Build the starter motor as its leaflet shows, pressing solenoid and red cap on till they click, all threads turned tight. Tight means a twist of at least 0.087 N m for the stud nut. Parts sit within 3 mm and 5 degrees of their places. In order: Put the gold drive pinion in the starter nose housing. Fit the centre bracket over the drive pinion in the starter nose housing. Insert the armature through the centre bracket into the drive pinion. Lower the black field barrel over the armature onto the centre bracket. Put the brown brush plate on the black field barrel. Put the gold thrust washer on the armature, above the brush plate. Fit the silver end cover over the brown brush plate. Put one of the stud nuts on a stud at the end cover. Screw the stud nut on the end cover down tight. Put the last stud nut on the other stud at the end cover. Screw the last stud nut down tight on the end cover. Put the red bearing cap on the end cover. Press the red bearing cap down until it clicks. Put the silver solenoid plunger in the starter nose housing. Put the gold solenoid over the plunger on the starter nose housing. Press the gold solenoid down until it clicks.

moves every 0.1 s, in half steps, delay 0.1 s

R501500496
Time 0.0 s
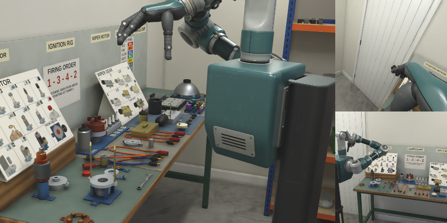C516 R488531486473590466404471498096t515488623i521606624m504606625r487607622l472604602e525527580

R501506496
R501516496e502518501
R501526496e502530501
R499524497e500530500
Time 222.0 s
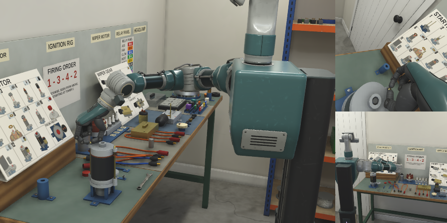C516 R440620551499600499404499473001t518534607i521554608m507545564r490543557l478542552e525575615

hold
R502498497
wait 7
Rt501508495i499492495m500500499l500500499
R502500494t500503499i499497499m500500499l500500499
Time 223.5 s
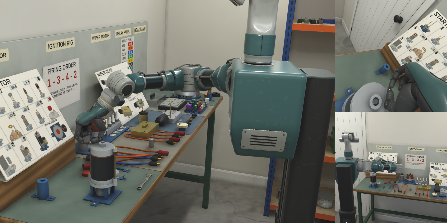C516 R440620551499600499404499473002t518532607i521554608m507545564r490543556l478542552e525575615

Rt500495500i500507500m500499501r500499501l501500501
Ri499506500m500499505r500500503l500500501
Rt499499500m500499507r500498506l501497503
Rt500503500i498502500m500499507r500499503l500499503
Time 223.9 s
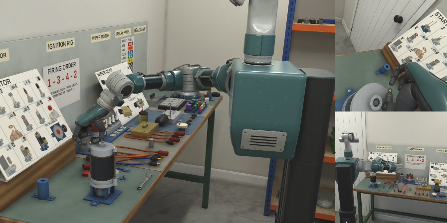C516 R440621550499600499404499473010t518527607i521561608m507544567r490543558l478541553e525575615

R502498497500498500500t500504500m500500505r500500502
R502496497500494500500i498500500r500500502l500500502
R501496498500484500500m500500502
R502498497500456500500r500500502l500500502e504484505
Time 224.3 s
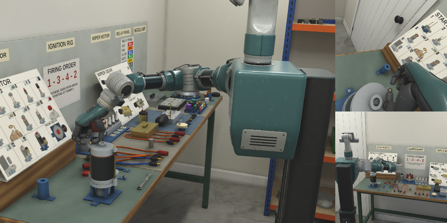C516 R440620550499600499405499470007t518531607i518563608m507544573r490542562l478540556e525575615

R501500496500430500500r500500502
R499498494500416500500l500500502
R500498493500412500500
R502498494500408500500r500499501
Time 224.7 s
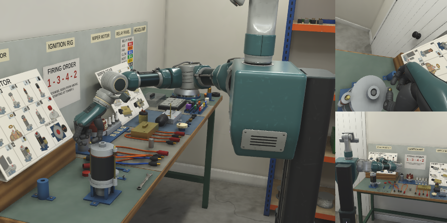C516 R440621550501600500431500428007t518531607i518562608m507543574r490541565l478540558e523574614

R503500492500402500500l501500501
R504498491499396502500r500499501
R506498492500396500500l501499501e429504448
R506498495500396500500e423490442
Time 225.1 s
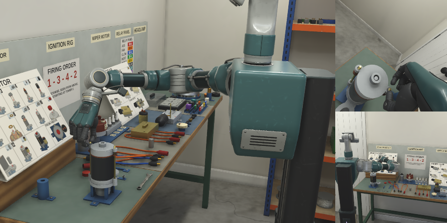C516 R440621549500600500495500400007t518531607i518562608m507543574r490540566l479540559e511576606

R506500495500396500500e427486437
R505500496500410500500e436484441
R505500496501450498500
R504500501503484499500
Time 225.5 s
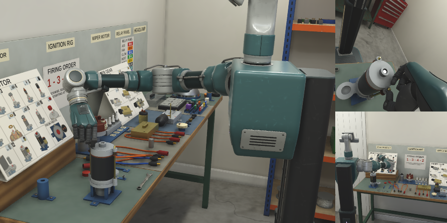C516 R440621549500600500558500418006t518531607i518562608m507543574r490540566l479539560e499573595

R504500501
hold
hold
Rt500502500i500498500
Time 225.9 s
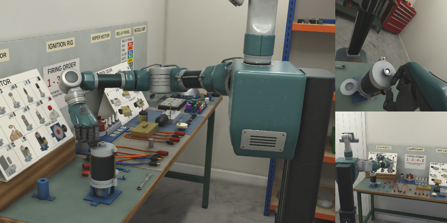C516 R441621549500600501560501420006t518531607i518562608m507543574r490540566l479539560e499573595

Rt500505500i501494500
hold
Rt500499499i501494499
Rt500498499i500494499
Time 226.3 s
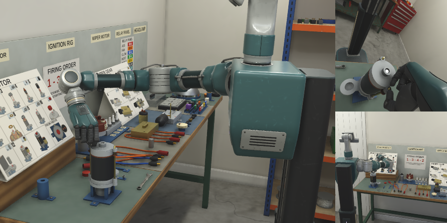C516 R441621549500600501559501420001t518534607i519557608m507543574r490540566l479539560e499573595

hold
Rt500502499i500498499l500500499
Rt500504498i500498498m500500498r500500498l500500498
Rt500505498i500497498m500500497r500500497
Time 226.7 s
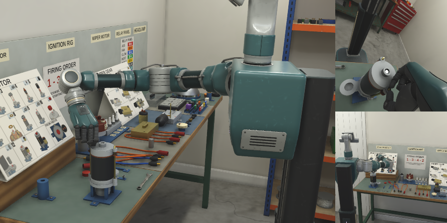C516 R441621549500600501559501420001t518533606i519553608m507543574r490540566l479539559e499573595

Ri501496498l500500498
R502500497500504500500m500500497r500501498l500501498
R502502497500510500500t500504498i501495497r500501498
R502502497500518500500i501494497m500500497r500501498l500501498
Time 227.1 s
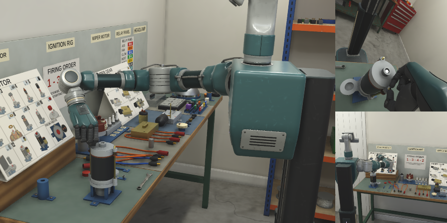C516 R441621549501600501558501418000t518534606i519554608m507544570r490541563l479539557e499573596

R501502498502544501500t500505497i501493496r499501498l500501498
R501502498502578501500
R500502500500598500500t501507497i502492496m500501498r500501498l500500498
R500502500499602502500e574502558
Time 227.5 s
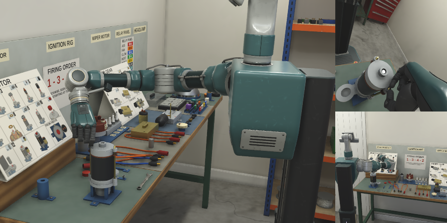C516 R440621549500600502521502402000t517534606i519554608m507544568r490542560l478541555e509575604

R500502500499602502500t501508496i501491495m500501498r500500498
R503502499500604500500
R503502499500598500500t502510495i502490494m500500498r500500498l500501499
R503502499499590502500e541480526
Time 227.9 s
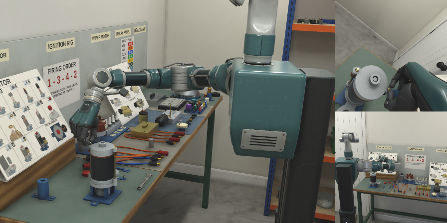C516 R440621550501600501450501413000t517534607i519554608m507545566r490542558l478540553e522573614

R504502498499588502500t502511494i502489493m500500498r500501498l501501498e530496516
R504502498502588501500e518528502
R502502497502582501500
R502502494499552502500
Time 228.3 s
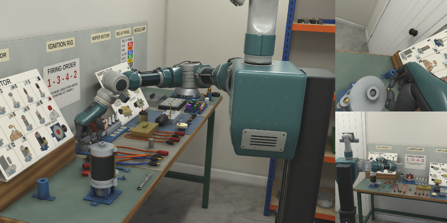C516 R440620551500600500409500458001t515534607i521554608m507545564r490543556l479541551e525575615

hold
hold
R501500498t506511494m500500499
hold
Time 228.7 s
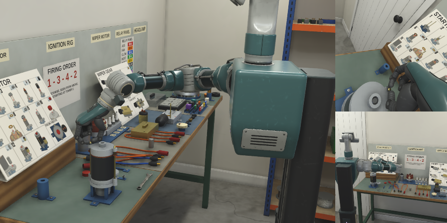C516 R440620551499600499404499473000t514534607i522554608m507545563r490543556l479541551e525576615

hold
R501500496
hold
R502498497t506512493
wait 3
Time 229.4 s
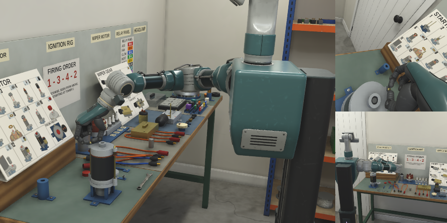C516 R440620551499600499404499472001t516534607i522554608m507545563r490543556l479541551e526575615

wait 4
R502500494t504509495i499491494
R501500491t501503498i499497498
R501500491500494500500t500499500i501500500
R500500493500484500500t500498500i501502500
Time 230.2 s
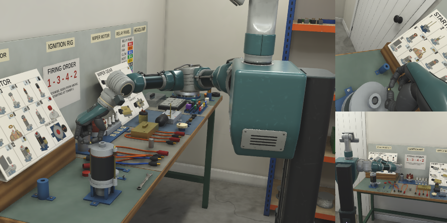C516 R440620551499600499404499471001t516533607i521554608m507545563r490543556l479541551e525576615

R500500493500454500500t501497500i501503500
R500500493500426500500t501497500i501504500
R501500496500414500500t501495500i500507500m500499502r500499502l500499501
R501500496500410500500t501497500i499506500m500499506l500499503
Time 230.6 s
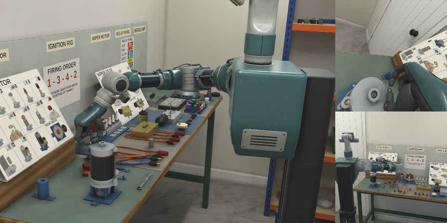C516 R440621550500600500426500432007t517529607i522559608m507544563r490542557l479541551e524575615

R502500494500408500500t500500499i497504500r500498506l500499503
R503500492500414500500t501503499m499500506r500499504l500499505
R505498493499444502500i497500500m499500506
Rt500502500r500500502l500500503
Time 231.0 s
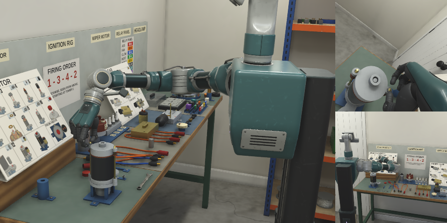C516 R440621549500600500474500404008t518530606i519563608m506543571r490541562l478540557e517577610

Rt500502500m500500503r500500502
Rr500500502l500500502
Rr500500502
R499500497r500500502
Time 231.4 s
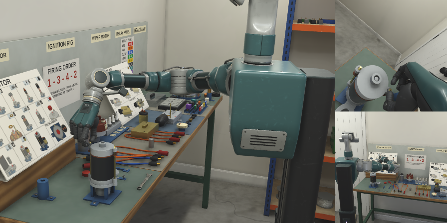C516 R440621550500600500475500403006t518531606i518563608m506543574r490541564l478540559e517577610

Rl501499501
R501500498500514500500
R501500498500534500500
R503500499500532500500e521492515
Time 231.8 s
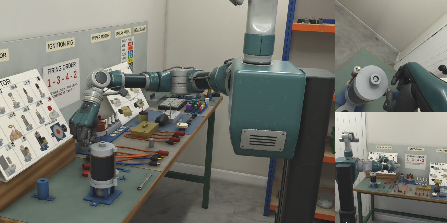C516 R440621550500600500464500407007t518531606i518563608m506543574r490541566l479539560e519577611

R504500498500516500500
hold
hold
Ri500498500
Ri501494500
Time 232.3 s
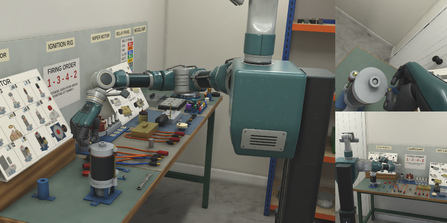C516 R440621550500600500457500409006t518531606i518563608m506543574r490541566l479539560e520576612

hold
Ri501494499
Ri501494499
Ri500495500
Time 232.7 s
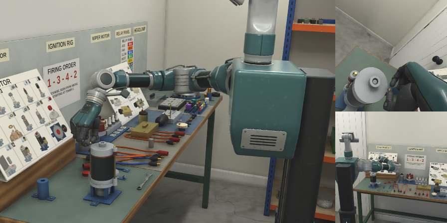C516 R440621550500600499458500409003t518531606i519556608m506543574r490541566l479539560e520576612

Rt500502499i500499499
Rt500505498i500498498m500500499r500500499l500500499
Rt500505498i500497498l500501498
Rm500500498r500500498
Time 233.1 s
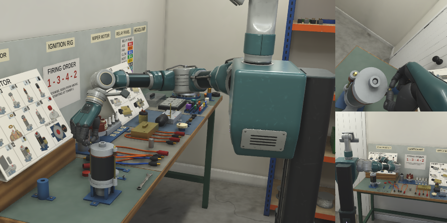C516 R440621550500600500458500409001t518533606i519554607m506543573r490541565l479539559e520576612

R499500497502500501500t500504498i501495498
Rt500505497i501495497m500500498l500500499
Ri501494497r500500499
R501500496500502500500t500506497i501494496l500500499
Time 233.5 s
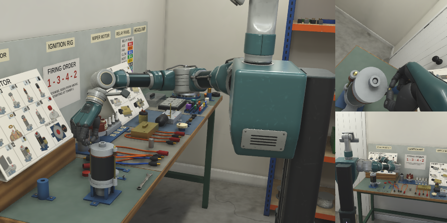C516 R440621550500600500458500409000t518534607i519554608m506544571r490541563l479540557e520576612

hold
Rt500507496i501492495m500500499r500500499
hold
Rt500509495i502491495m500500499l501500499
hold
R501502496500502500500
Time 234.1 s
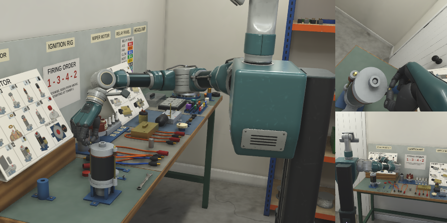C516 R440621550500600500457500410000t518534607i520554608m506544570r490540562l479540556e520576612

Rt500511494i501490493m500500499r500501499l500500499
hold
Rt500512493i500489492
hold
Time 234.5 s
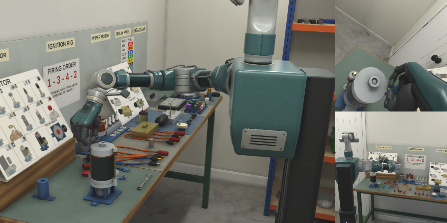C516 R440621550500600500456500410000t518534607i522553608m506544569r490541561l479540555e520576612

Rt501513492i500488492m500500499r499500499
R501502496501502498500
Rt502514492i501487491l500501499
hold
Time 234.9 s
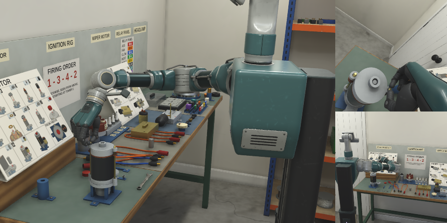C516 R440621550501600500455500411000t517534607i519554608m506544568r490541560l478541555e520576612

Rt502516491i503486490m500500499
hold
Rt502517490i503485489r500500499
R501504496500502500500
Rt502518489i503484488
R499504497500510500500
R499504497502520501500t503519488i504483487m500501499r500501499l501500499
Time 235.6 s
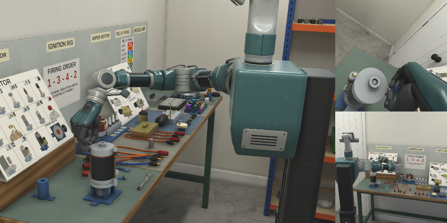C516 R440621550501600500454500411000t517534607i519554608m506544567r490541560l478541554e520576612

R499504497502526501500
R499504497500528500500t503520487i504482486
R501502498500530500500
R501502498500530500500t503521486i504481486m500500499r500500499
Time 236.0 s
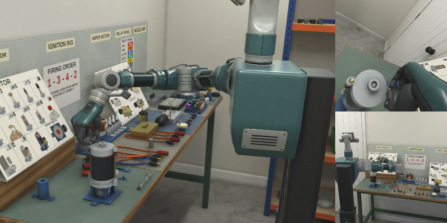C516 R440621550500600500439500421000t517534607i519554608m506545566r490542559l479541553e523575614

R499504497499524502500
R499504497499516502500t504522485i505480484l500500499
R501504496500510500500
R501504496501510498500t504523484i505479483
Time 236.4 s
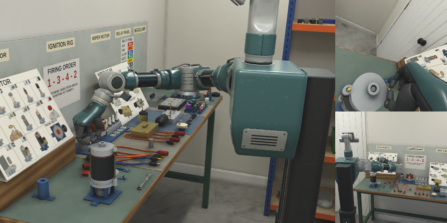C516 R440620550499600499428499431000t517534607i519554608m506545565r490542558l479541553e524575615

R501504496500510500500
R499504497500510500500t504524483i506479482m500500499r500501499
R499504497500516500500
R499504497502524501500t504525482i506478481l500501499
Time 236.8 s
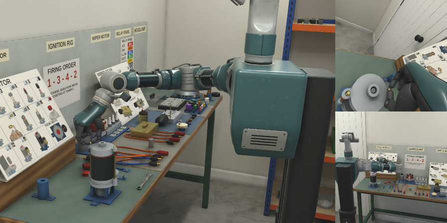C516 R440620550500600499423500436000t517534607i519554608m507545565r490542558l478541553e525575615

R499504497502528501500
R499504497500528500500t504526481i506477480
R501504498500530500500t504526480i506477479m500500499
R501504498500530500500
